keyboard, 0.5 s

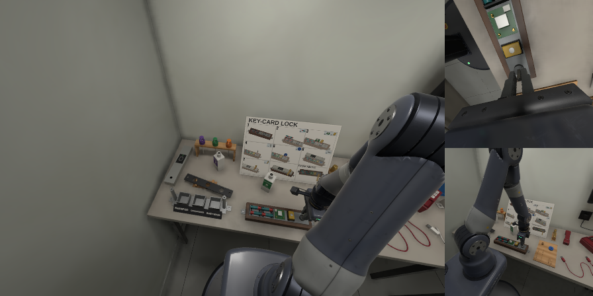R 341 699 269, 0 100 0, 16 0 99, 13. Base. Camera 768, 0 73 68, 100 0 0

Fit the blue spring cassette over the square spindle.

> r11 w1 z6
